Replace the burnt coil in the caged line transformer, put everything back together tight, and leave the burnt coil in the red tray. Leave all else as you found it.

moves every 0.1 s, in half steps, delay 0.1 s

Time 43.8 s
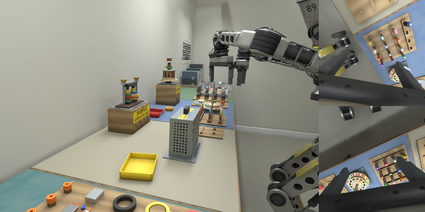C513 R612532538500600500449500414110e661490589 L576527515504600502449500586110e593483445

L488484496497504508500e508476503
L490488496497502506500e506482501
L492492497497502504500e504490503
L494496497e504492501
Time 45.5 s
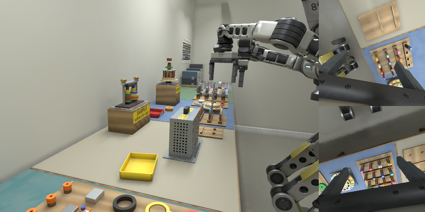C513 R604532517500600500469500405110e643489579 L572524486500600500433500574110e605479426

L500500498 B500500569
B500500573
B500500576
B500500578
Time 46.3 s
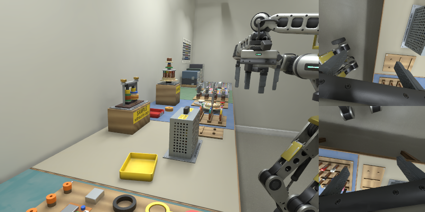C513 R604532469500600500516500401110e610489543 L590524427500600500407500536110e646479389

B500500571
B500500565
B500500560
B500500553
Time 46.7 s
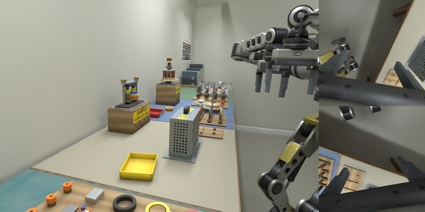C513 R611532450500600500535500406110e602489523 L605524406500600500401500516110e669479379

B500500546
B500500538
R500500502 L498500502 B500500529
B500500519
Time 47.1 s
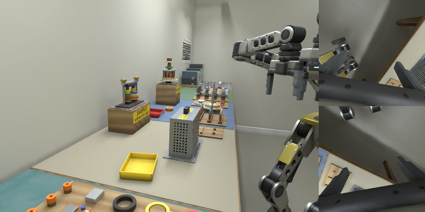C513 R616532441500600500544500410110e599489510 L614524397500600500400500506110e683479376

B500500510
R500500502 L500500502 B503500503
B513500500
B526500499
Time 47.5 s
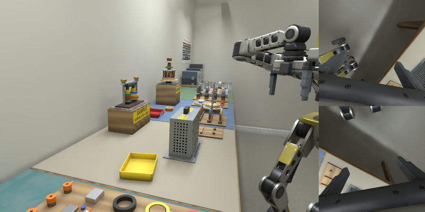C513 R615532439500600500546500411110e597489508 L615524395500600500400500505110e683479375

B539500500
B550500500
B556500501
B559500501
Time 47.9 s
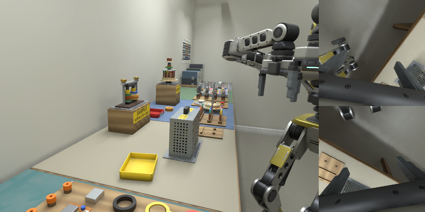C513 R596532430500600500546500411110e578489498 L596524385500600500400500505110e664479365

B559500500
B556500500
B549500500
B539500500
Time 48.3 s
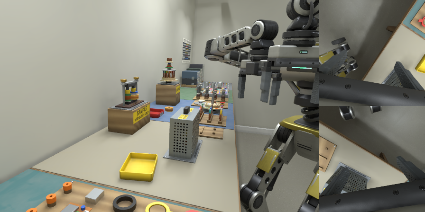C513 R572533417500600500546500411110e556489487 L571525372500600500400500505110e642479354

B526500500
B513500500
B505500495
B506500480
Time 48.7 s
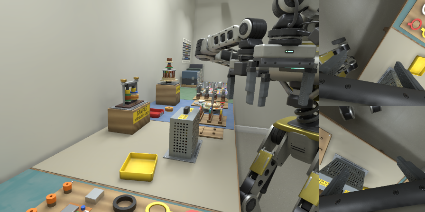C513 R567532415500600500545500411110e549489484 L566524370500600500400500505110e635479351

L498500502 B512500462
R494502501 B518499448
B522499442
L498500502 B522499442
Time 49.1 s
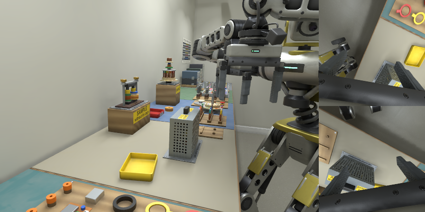C513 R551532427500600500530500404110e546489496 L543524383500600500402500522110e612479352

B518499450
B513499464
L504498499 B506500482
R502498498
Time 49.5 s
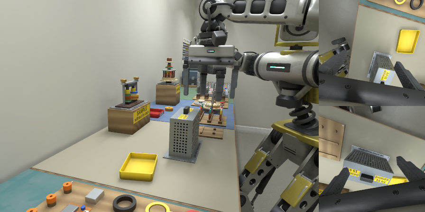C513 R543533435500600500521500402110e545489506 L531525392500600500405501531110e593479355

hold
L502500498
hold
hold
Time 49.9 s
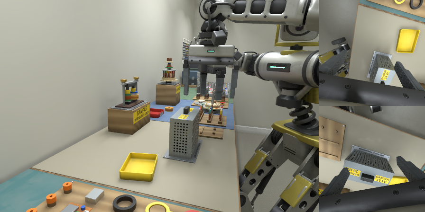C513 R544532434500600500521500402110e545489506 L532524391500600500405500530110e594479355

R504498523500520500460 L498502524500500500460
R508498550500544500460 L495504552500502500460
R513496581500570500460 L494506582500502500460
R517496604500590500460 L494508598500502500465e461490550
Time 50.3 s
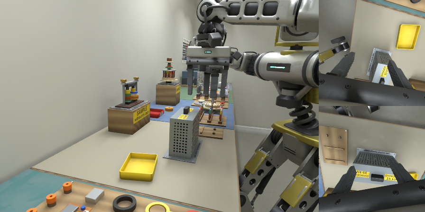C513 R546532445500600500489500401068e545489516 L532525402500600500405500531068e589478359

R519494617500602500468 L492510608e457488562
R520494621500606498500 L492508610500502500500e456492568
R520494621500608498500 L490510608e460496572
R520494621500608500500 L491508602502502500500e464498571
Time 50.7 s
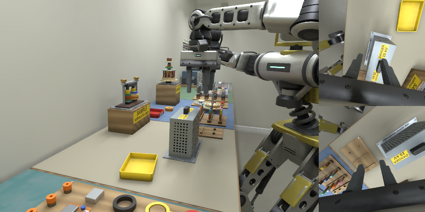C513 R551530474500600500415499447036e550487542 L529528429500600500405500533042e580476375

R521494617500602500500 L495506580
R519496607500594498500 L497504554500502500500
R515496582502574498500 L498504526
R509498556502550498500
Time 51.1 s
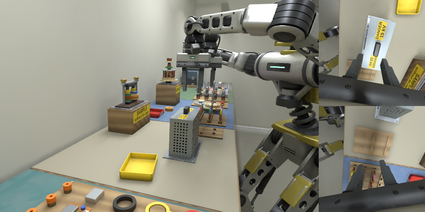C513 R555530495500600500400500507036e564489564 L529528439500600500406501534042e575477384

R504498527500526498500
hold
R500500502 L500500500
R500500500
L498502500
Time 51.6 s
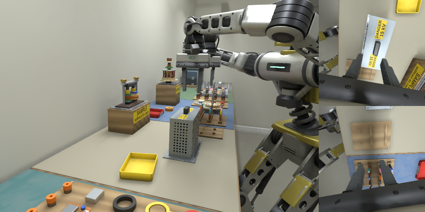C513 R555529497500600500401500514036e566490567 L529528439500600500406500534042e575477384

L490520496500498500500
L483542495
L482564497500498502500
L486574498e490530498
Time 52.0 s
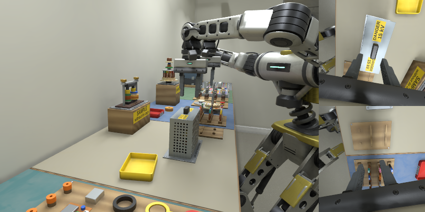C513 R555529497500600500401500514036e566490567 L526539438500600500405500532042e573481384

Re504492501 L494562499e494522499
L498540500
L500520500
hold
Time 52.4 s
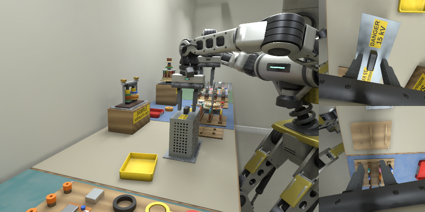C513 R555529497500600500401500514036e567489567 L525547438499600500405500532042e572485384

hold
L500500500500498500460
L500500500500498500460
L500500500500500500463
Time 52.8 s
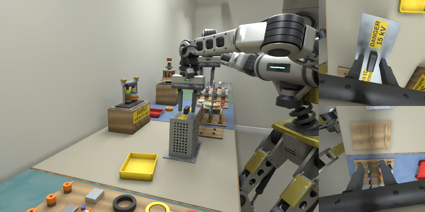C513 R555529497500600500401500514036e567489567 L525547438499600500405500532016e572485384

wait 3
L500486500
R498500498502504502500 L500470500
R492504487502528502500 L500442500
R487508471500558500500 L500408500
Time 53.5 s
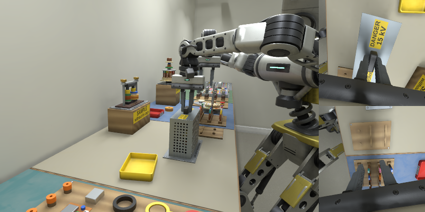C513 R554530497500600500402500518036e566488566 L525544438500600500405500532016e573483384

R479514458500582500500 L502402500e512456512
R472518451500598500500 L498390500e515450517
R470516446500606502500 L500380498e516450523
R470516446500608502500 L502388490500492500500e517456521
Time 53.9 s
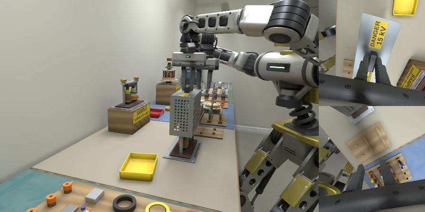C513 R549533487500600501433500574036e559485556 L525521438500600500405500532016e576473388

R470516446498608500500 L498424451500462500500e522468488
R470516446498608500500 L493464408502430500500e527482450
R469518444500608502500 L491488385502414500500e529492434
R469518444500606502500 L492498381500410500500e529498438
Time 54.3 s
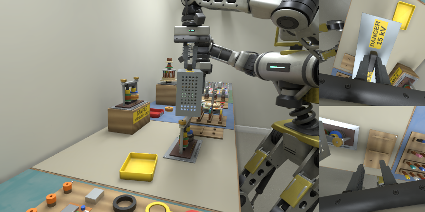C513 R542537475500600500510500600036e553481544 L524507424500600501400500495016e581468380

R470516446500606500500 L491502383500410500500e530500444
R470516446500608500500 L491504383500412500500e529502450
R470516446500608502500 L493514385500412500500e526508454
R472516449500604502500 L494530391500416500500e522516455
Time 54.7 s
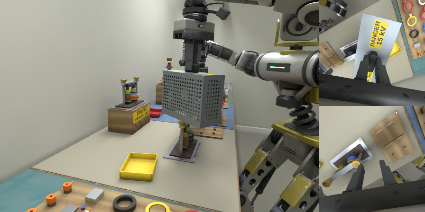C513 R535541461500600501585500552036e549479531 L522509395500600501433500426016e588469368

R477512458498586502500 L495556408500430500500e515526456
R483510469498564502500 L495582430500448500500e511532461
R490506484500536500500 L498602463498470500500e503538468
L498608488e498542475
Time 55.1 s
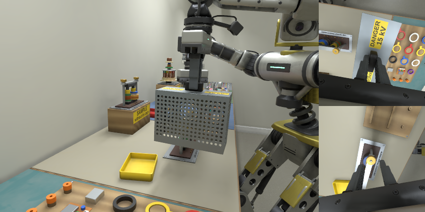C513 R530543454500600501600500505036e548478523 L521527379499600500468500405016e590476359

L500600500e494538485
L502584500502500498500e493532491
L500556500
L500532500500500500500
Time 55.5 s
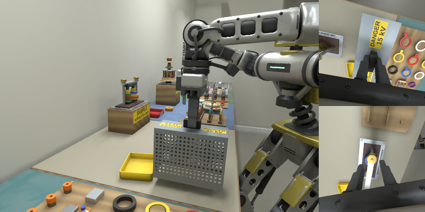C513 R530543454500600501600500505036e548478523 L521545379500600500469500405016e589484357

L502512502
hold
hold
hold
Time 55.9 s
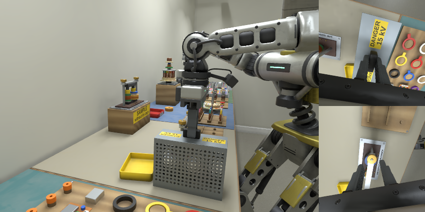C513 R531543454500600500600500505036e548478523 L521548379500600500468500405016e589485356

R500526502 L500502500500500500526
R502548502498502500500 L500496500
R500550502 L500476500500502500500
R500538502500500500500 L498454500500510500500
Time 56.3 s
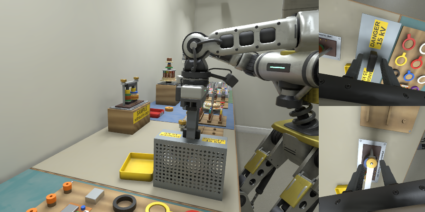C513 R531551455500600500600500504036e547482524 L521546379500600500468500405042e589484357

R502522502 L494454501500544500500
R500508500500500500464 L489468502500580500494e494490511
L488482502500596500500
L487488504500600500500
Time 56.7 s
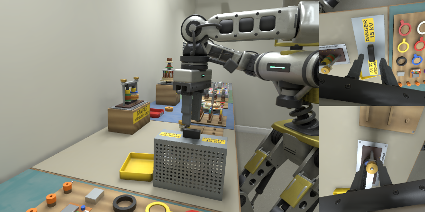C513 R531554455500600500600500504025e547483523 L519538379500600500419500441036e588482359

L487496504500602500500
L488498502498602502500e486506510
L486500502500602502500e488504510
R500498500500492500500 L485500504500602500500e490508511
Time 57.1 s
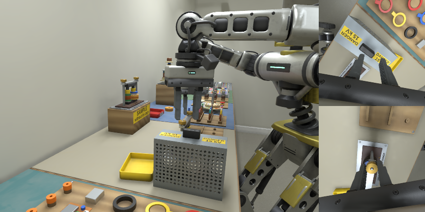C513 R531554455500600500600500505025e547483523 L515537380500600501401500514036e586484360

R500498500500450500500 L488500502500602500500e488510510
R500498500500404500500 L487498504500602500500e490508511
R500498500500386500500 L487500504500602502500e486508510
R500498500500384500500 L488500502500600502500e490508509
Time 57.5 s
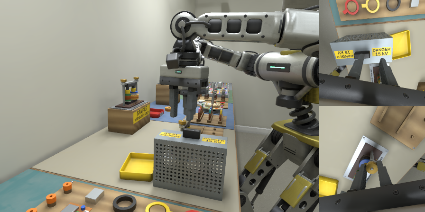C513 R531554455500600500580500560025e546485524 L513537381500600501432500574036e583486363

R500498500500382500500 L489500502498588500500e492506511
R500498500500382500500 L491500503498570500500e492504511
R500498500500382500500 L494500501500540500500
R500498500500382500500
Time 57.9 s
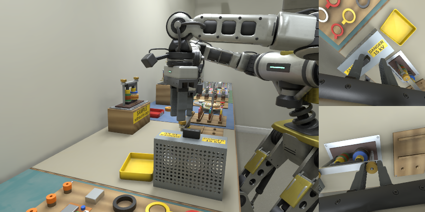C513 R530554455500600500503500600025e545489525 L511537381500600500478500597036e581487365

R500498500500382500500
R500498500500382500500e498506500
R500498500500382500500
R500498500500382500500
